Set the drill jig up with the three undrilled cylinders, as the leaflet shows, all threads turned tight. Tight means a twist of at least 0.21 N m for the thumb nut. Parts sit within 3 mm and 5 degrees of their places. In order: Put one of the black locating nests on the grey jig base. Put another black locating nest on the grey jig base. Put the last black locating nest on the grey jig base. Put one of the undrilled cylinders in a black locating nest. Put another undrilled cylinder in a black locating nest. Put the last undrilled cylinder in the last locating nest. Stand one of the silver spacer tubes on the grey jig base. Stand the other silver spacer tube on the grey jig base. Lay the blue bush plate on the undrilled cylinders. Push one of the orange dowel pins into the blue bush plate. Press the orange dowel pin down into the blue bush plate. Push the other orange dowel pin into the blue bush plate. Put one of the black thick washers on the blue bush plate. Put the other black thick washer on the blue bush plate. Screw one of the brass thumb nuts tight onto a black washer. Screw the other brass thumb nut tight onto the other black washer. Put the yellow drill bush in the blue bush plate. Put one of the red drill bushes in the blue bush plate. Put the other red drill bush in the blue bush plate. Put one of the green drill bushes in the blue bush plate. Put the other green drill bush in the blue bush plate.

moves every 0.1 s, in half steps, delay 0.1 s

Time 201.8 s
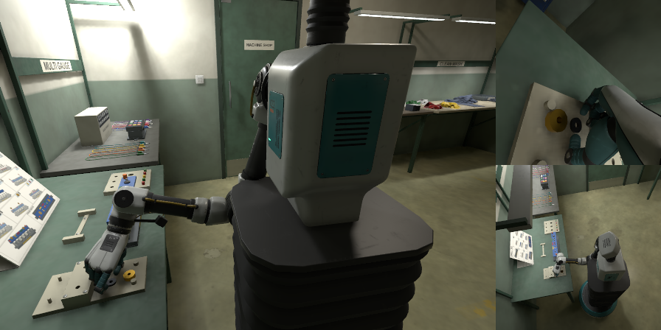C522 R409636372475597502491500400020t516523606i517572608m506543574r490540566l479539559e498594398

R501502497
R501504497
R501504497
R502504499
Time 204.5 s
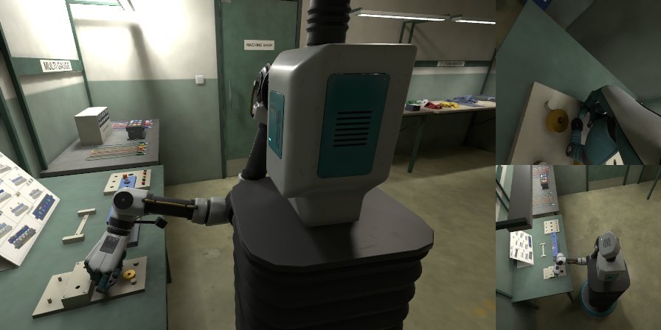C522 R409637372475597502491500400009t518529607i518563608m506543567r491541559l479540553e498594398

Rm500501498r499501499l500501499
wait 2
R502484499
R502462499
R499434507
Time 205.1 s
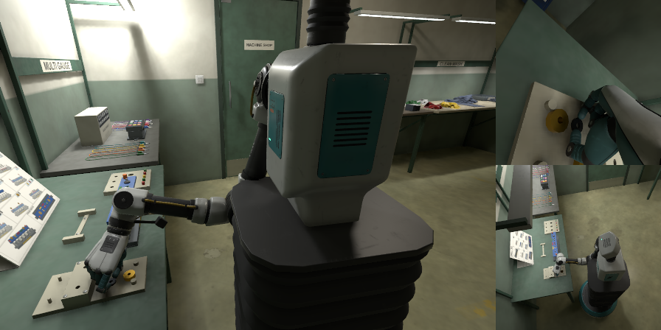C522 R409637372475597502491500400010t518529607i518563608m506544565r490542558l478541552e498594398

R496414520i500495498
R488412548t499501499i500496499m500500501l500500501
R479420575m500500502r500500501
R473436595i501496498r500500502l501500502
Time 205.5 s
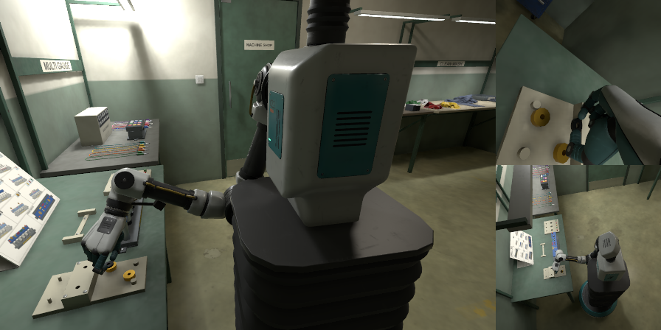C522 R408623376475597502491500400009t518529607i518563608m506544565r490542558l478541553e495594402

R471442601m500500502
R471446604
R471448601
R471450604500498500500
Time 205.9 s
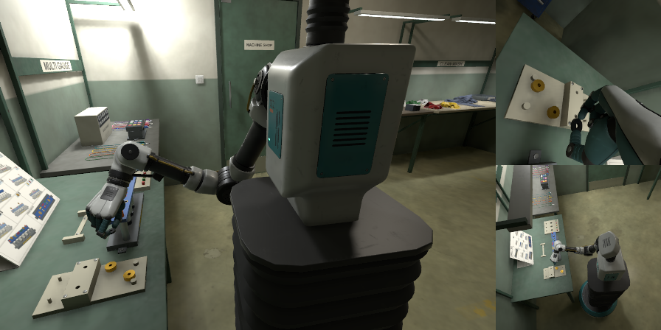C522 R403612394475597502491500400010t518529607i518563608m506544567r490542560l479541554e488588425

R471450605
R472464598
R476478592
R484506559
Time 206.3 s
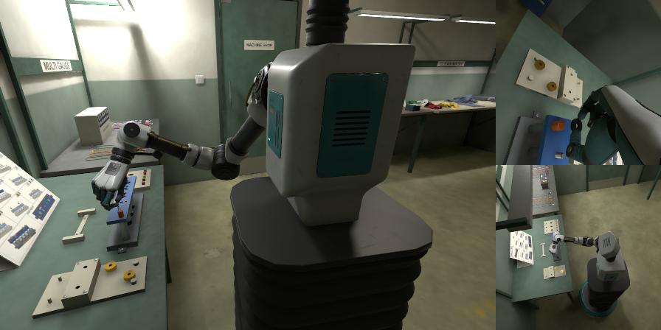C522 R396603417475597502492500400010t517529607i518563608m506544567r490542560l479541554e483577445

R494528525
R500530500
R503514496
hold
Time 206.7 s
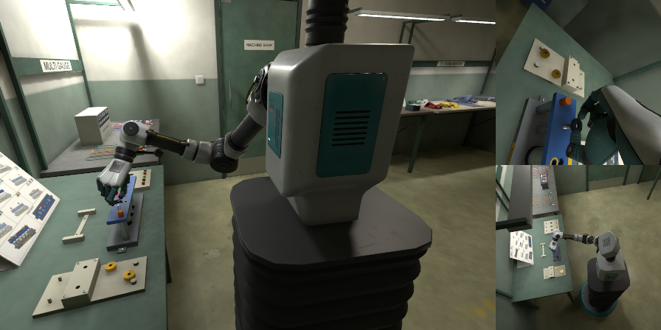C522 R394606425476597501492500400010t517529607i518563608m506544567r490542560l479541554e482574448

hold
hold
R502498499
R502500499
R501504497
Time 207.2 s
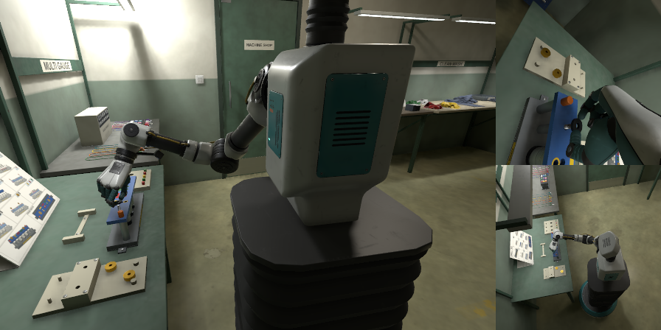C522 R394607425475597502492500400010t517529607i518563608m506544567r490542560l479541554e482574448

R501504497
R501504497
R502504499
R504506498
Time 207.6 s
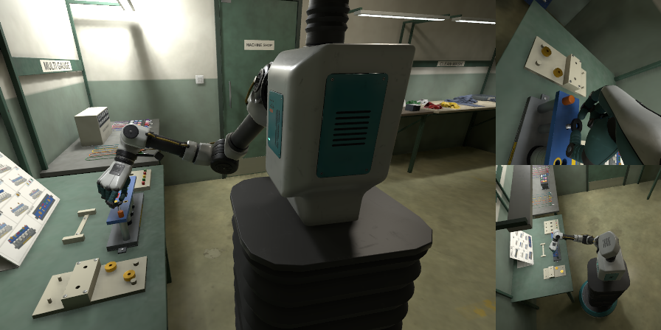C522 R394608425475597502492500400010t517529607i518563608m506544567r490542560l479541554e482575447

R504506498
R503506496
R501506497
R501508497
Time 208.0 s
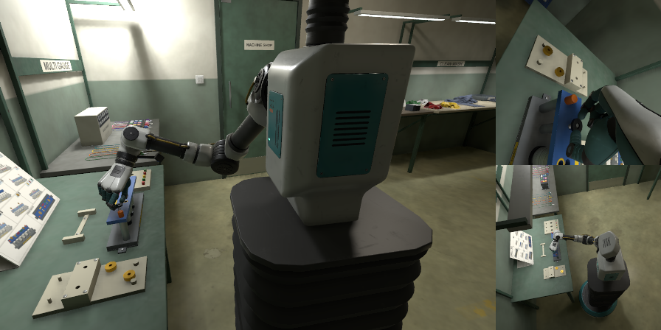C522 R394610425475597502492500400010t517529607i518563608m506544567r490542560l479541554e483575447

R502508499
R502508499
R502506499
R502504499
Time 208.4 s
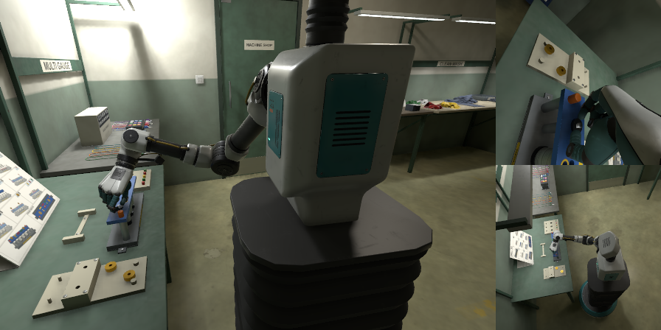C522 R394612425475597502492500400010t517529607i518563608m506544567r490542560l479541554e483576446

hold
hold
hold
Rt500501499i500498500
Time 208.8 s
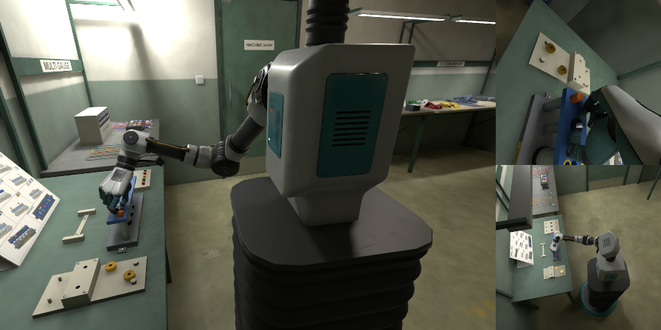C522 R394613425475597502492500400010t517529607i518563608m506544567r490542560l479541554e483576446

Rt500500499i500499500
Rt500498500i500502500
Rt500495501i500504499
Rt499494500i499508499m500500501r500500501l500500501
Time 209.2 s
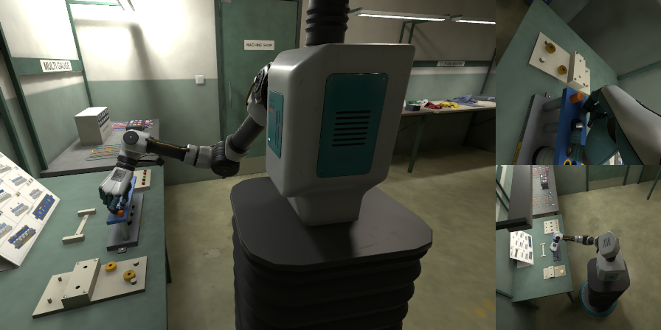C522 R394613425475597502492500400010t517529607i518563609m506544567r490542560l479541554e483576446

Rt499496500m500499504r500499503l500499502
Ri499503500m500499505r500499504l500498503
Rm500500504r500498503l501498503
R503488496t500501499m500500503r500500502
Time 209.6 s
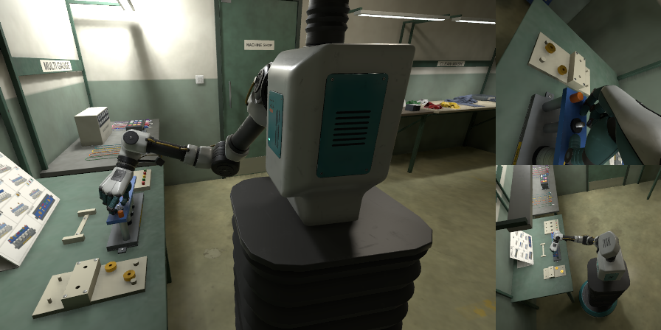C522 R394613425475597502492500400019t516523607i517571608m506543571r490541563l478540557e483576446

R503470496r500500502l500500502
R501448497m500500501
R502432499
R502434499r500500501
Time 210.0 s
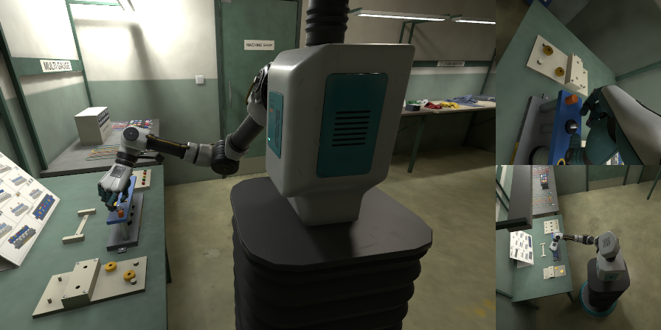C522 R394609425475597502492500400018t517523606i517570608m506543574r490540565l478539559e483575447

R502458499
hold
hold
hold
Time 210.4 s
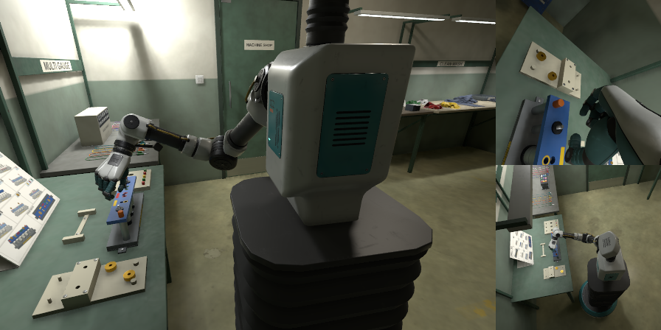C522 R394600425475597502492500400018t517523606i517570608m506543574r490540566l478539560e481572450

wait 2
Rt501499503i500503504m500500502
Rt501491512i500512513m499503518
Rt500478517i503524516m498518538
Rt500470513i505527511m500551545
Rt499475505i506520503m501553531
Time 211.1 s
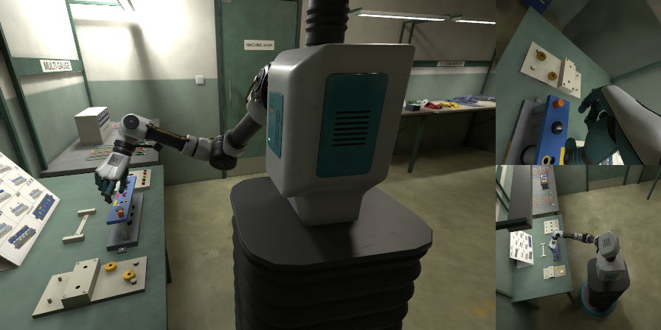C522 R394600425475597502492500400038t517513619i517585622m505547596r490540566l478539560e481572450

Rt498487499i505509499m502541509
Rm501519499
Rm500508499
Rt499499500
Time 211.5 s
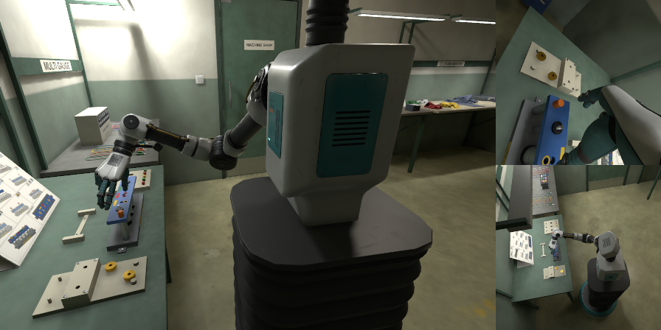C522 R394600425475597502492500400096t516489623i524606624m506604625r490540566l478539560e481572450

R503496496t500505501i500497501m500496500
R505498484501498497500t500516501i500488501m500488500
R509498464502496495500t500514501m500488500
R515500439502492490500i500489499m500488500
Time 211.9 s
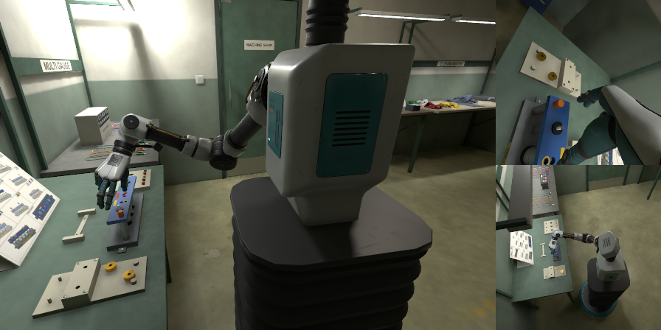C522 R394600425475597502492500400096t515491624i524603625m506603625r490540566l478539560e481572449

R519500421501488488500i500489500m500488500
R523502406502486486500t500503498i500488500m500488500
R525502396502484486500t500510499i500487500m500488500
R525510392501484484500t500512500i500495500m500495500
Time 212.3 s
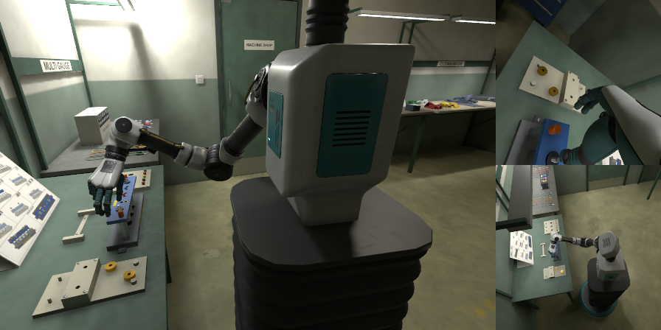C522 R398601410483599501500501400065t515504624i524584625m506584625r490540566l478539560e477578437

R527516396501484484500t500511500i500495500m500495500
R523538406501482484500t500502500i500498500m500498500
R519558421499482485500t499500500i500498500m500498500
R513576449498486487500t500501500i500499500m500499500
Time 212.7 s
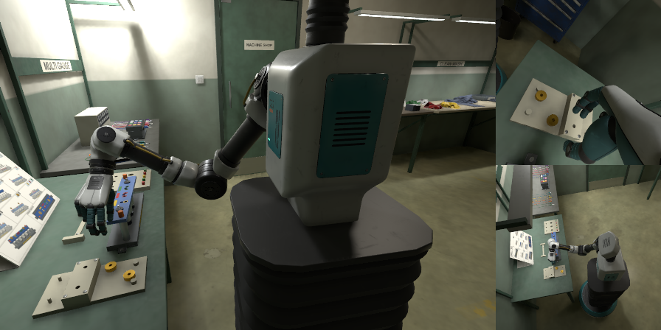C522 R402604392492600501510502400046t515516624i524577625m506577625r490540566l478539560e474582416

R507580479500492491500t500507499i499497499m500497499r500500498l501501498
R503570496t500501500i500499500m500499500r500500499l501500500
R503552501t500504500i500497500m500497500l500500499
R502530499t500499500i500501500m500500501r500500501l500500501
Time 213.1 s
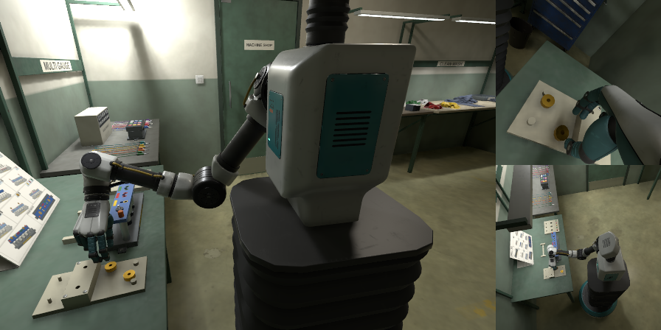C522 R404621384501600500518500402040t515519624i523574625m506575625r490540565l479539559e474583408

Ri500501500
Rt500499500m500501500
hold
hold
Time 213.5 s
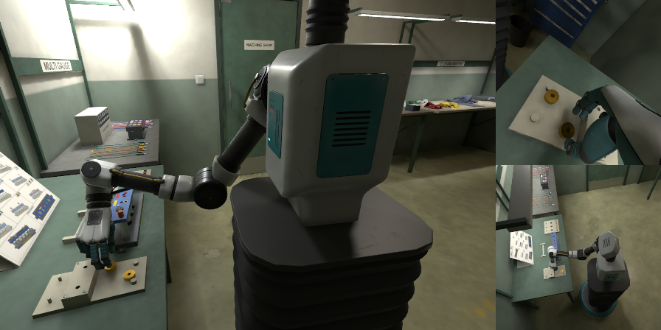C522 R404625384500600500518500402041t515519624i524575625m506575626r490540566l479539559e474584407

R502508499
R500520500
R502528499
R501526497
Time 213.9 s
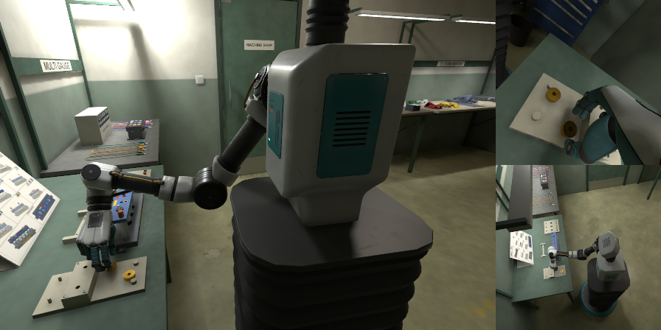C522 R404628384501600500518500402041t515519624i524575625m506575625r490540566l479539559e474584407

R501520497
R502514499
R502506499
hold
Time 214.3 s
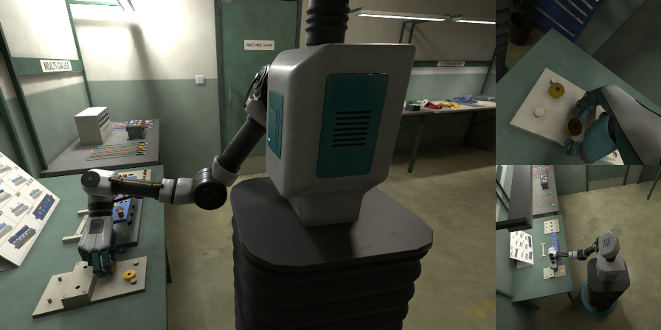C522 R404632384500600500518500402041t515519624i524575625m506575625r490540566l479539559e474584407

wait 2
Rt500505500i500496500m500495500
hold
Ri500496500m500495500
Rt500503500i500496500m500495500
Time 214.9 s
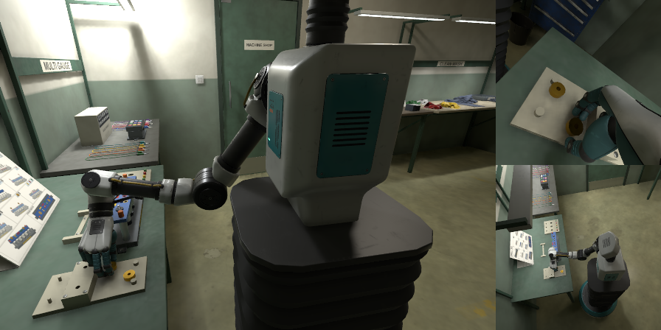C522 R404632384500600500518500402034t515523624i524572625m506571625r490540566l479539559e475584407

Rt500503500i500496500m500495500
Rt500503500i500496500m500495500
Rt500503500i500496500m500495500
Rt500499500i500496500m500500499
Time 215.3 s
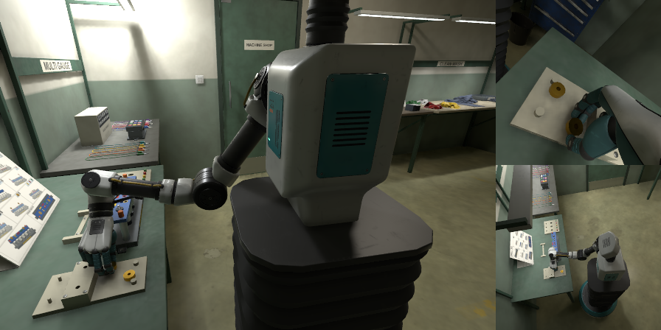C522 R404632384500600500518500402026t515525624i524567625m506566626r490540566l479539559e475584407

Ri500496500m500501499
Rt500501500i499500500m500499500
Rt501512498i499497499m500494499r500500499l500500499
Rt501518496i499494498m500491497r500500497l500500497
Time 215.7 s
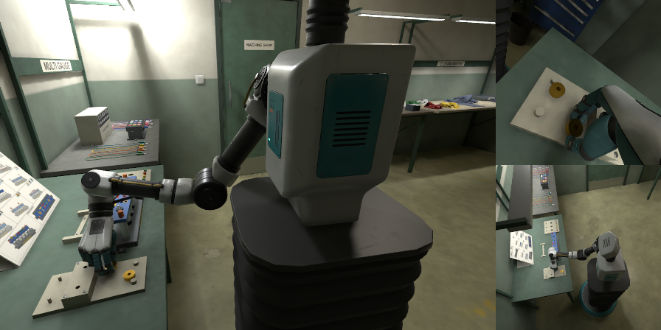C522 R404632384500600500518500402025t515524624i524564626m506565625r490540566l479539559e475584407

R502486499t501515496l501500497
R502464499t501516495i499492497m500491496r500500497
R502436499500502500500t501519494i499491497m500490496r500500497l501501498
R501410497500508500500l501500498
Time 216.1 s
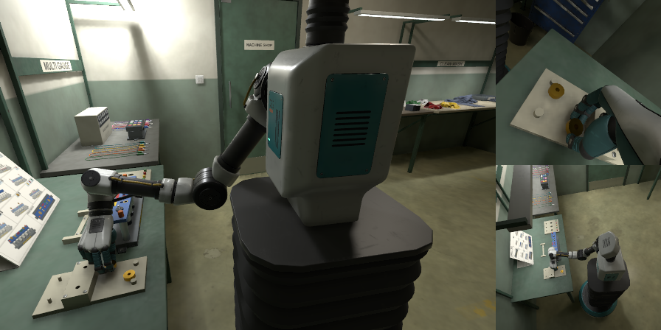C522 R404630384501600500518500402021t515527624i523563625m506564625r490540563l479539557e475584407

R499398512500518500500t502522493i499490497m499488495r500500497l500500498
R493396535500530500500t502524492i498489497m499487495l500500498
R486412563500538500500t502526491i498488496m499486494r500501497l500500498
R478434587500540500500l500501498
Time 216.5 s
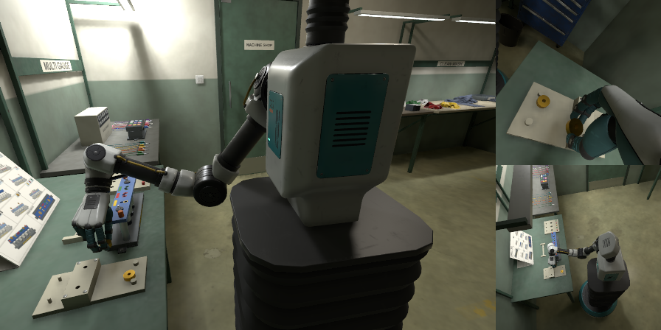C522 R403612387500600500507500400021t515528624i524563625m506564625r490540559l479540554e474583412

R474454602500540500500r500501498
R472470607500540500500r500501498l500501499
R471478610500542500500
R471480610500542500500
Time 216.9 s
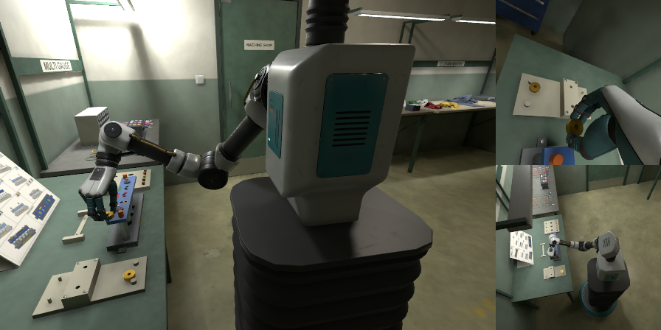C522 R399603403500600500483500401020t515528624i524563625m506563625r490541557l478541552e475578431

R470480611500542500500r499502499l500501499
R471480610500542500500
R470482612501542502500
R470482612501542502500
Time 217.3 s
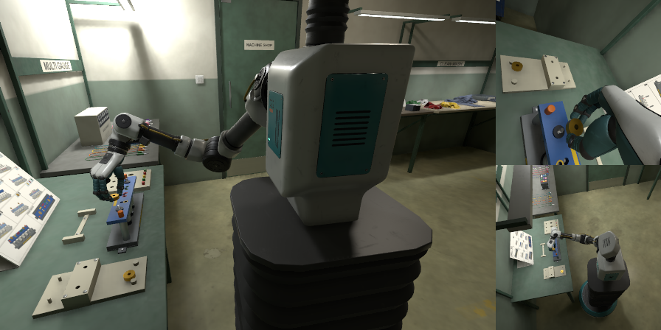C522 R392599428501600500453500412020t515528624i524563625m506563625r490543556l478542551e477571447

R471482610501540502500
R471480610501540502500
R471480610501542502500
R471482610500542500500
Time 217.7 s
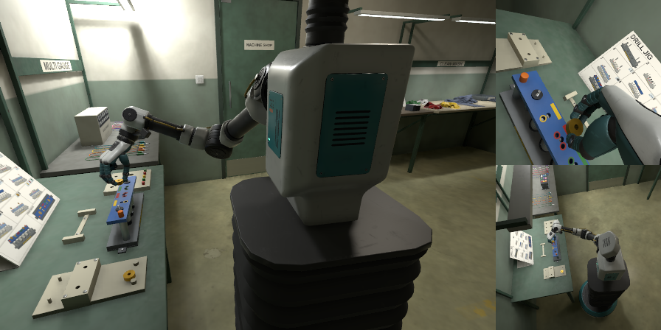C522 R386596450500600499430500428020t515528624i524563625m506563625r490543555l478542551e478563457

R473490604502540499500
R474502597503538501500
R482520569503528501500
R493536535501516502500
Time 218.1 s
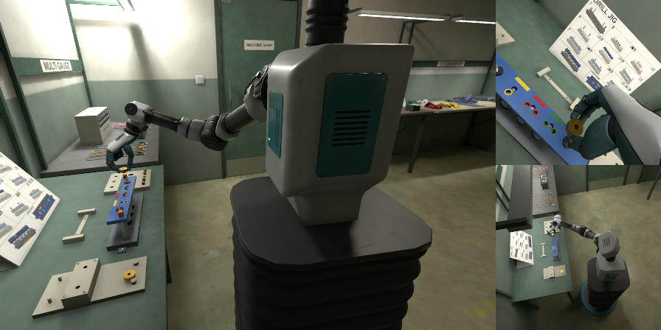C522 R380595469501600499415500448020t515528624i524563625m506563625r490543555l478542551e474557459

R500534504
R505520496
hold
hold
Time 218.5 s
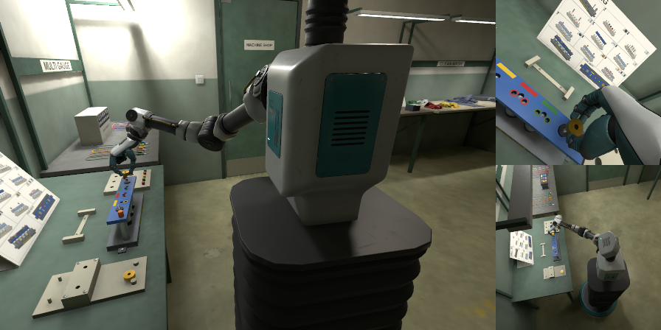C522 R378601476500600499410500457020t515528624i524563625m506563625r490543555l478542551e472557457

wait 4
R503494496
hold
R505494496
hold
hold
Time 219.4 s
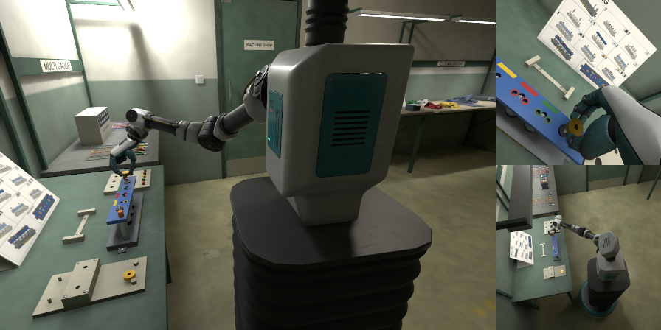C522 R378601476500600500410500457020t515528624i524563625m506563625r490543555l478542551e473557457

R502496499
R502500499
R501504497
R503506496
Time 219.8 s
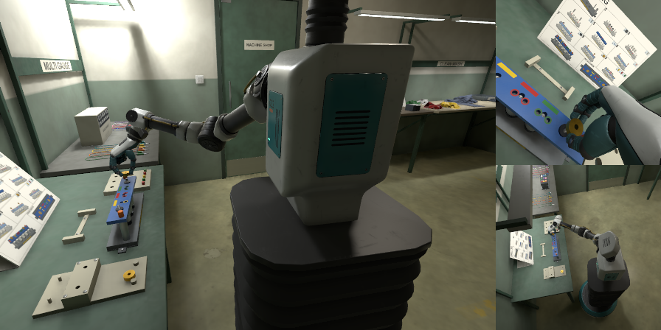C522 R378601476500600500410500457020t515528624i524563625m506563625r490543555l478542551e473557457

R503506496
R504506498
R504506498
R504506498
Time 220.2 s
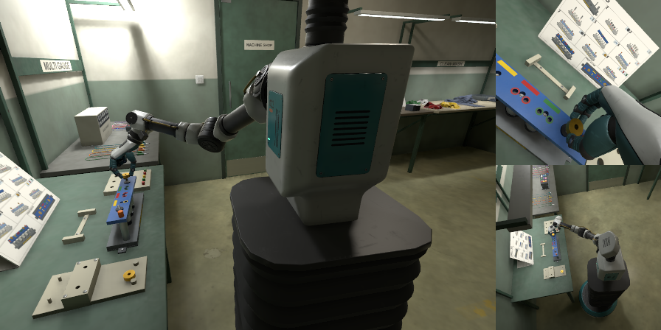C522 R378604476500600500410500457020t515528624i524563625m506563625r490543555l478542551e472558457

R504506498
R504506498
R504506498
hold
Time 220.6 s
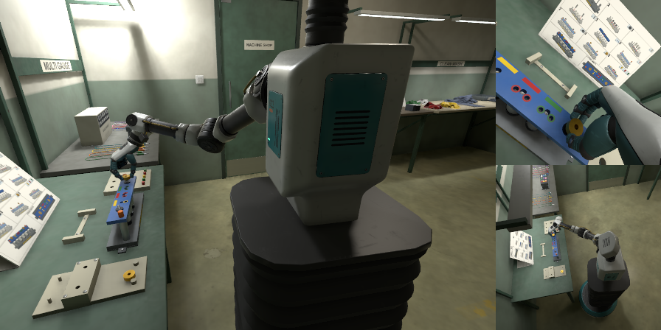C522 R378606476500600499410500457020t515528624i524563625m506563625r490543555l478542551e472558456

R504500498
hold
hold
R504496498
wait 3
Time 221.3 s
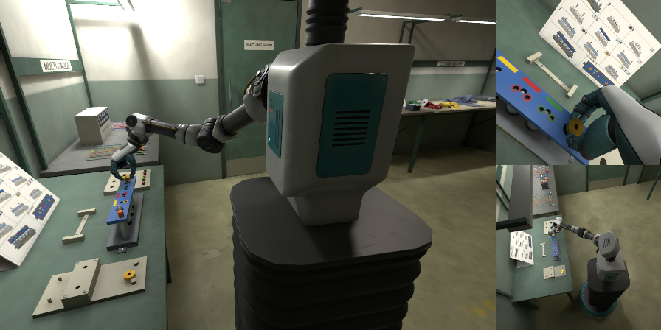C522 R378606476500600500410500457020t515528624i524563625m506563625r490543555l478542551e472558456

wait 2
R504496500502532499500t502525492i498490497
R506496499502562499500t502523492m499487494
R506496499500582500500t501521493i499492497
R506498499498588501500t501520494i499491497m500488495
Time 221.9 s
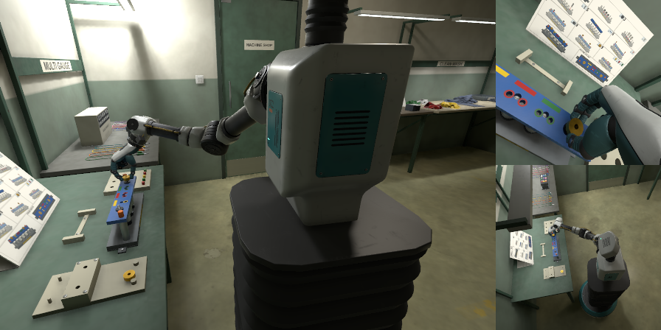C522 R378606476500600500403501474020t515528624i524563625m506564625r490543555l478542551e476562457

R504496498500592500500t501518494
R504496498500568500500
R504496498500536500500t501518495
Rt501518495i498492498
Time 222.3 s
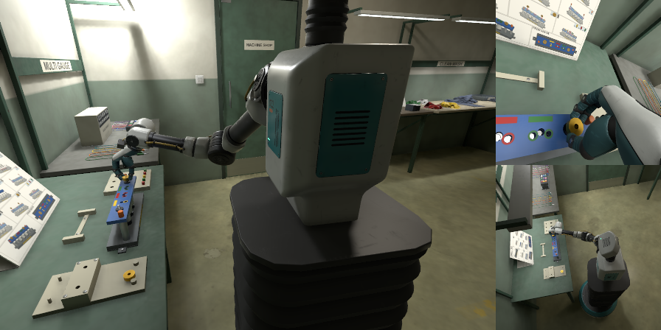C522 R378606476500600499404500529021t515528624i524563625m507564625r490543555l478542551e480569452

hold
hold
R500496500t501512497i499494498m499492497
R493496499502498499500t500503499i500499499m500498499
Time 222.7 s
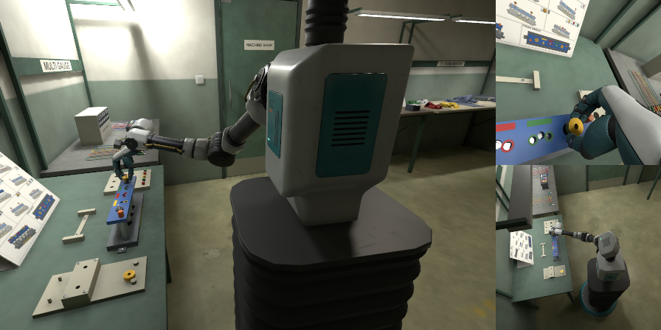C522 R378606476500600499406500534021t515528624i524564625m507564625r490543555l478542551e480570452

R480496487502488499500t500499500i500502500m500502500
R464496477500476500500t500498499i500505500m500505500
R451496482498470501500t501497500i500508501m500508501r500499501l500500501
R449496496500468500500t501500499m500507500r500498504l500498504
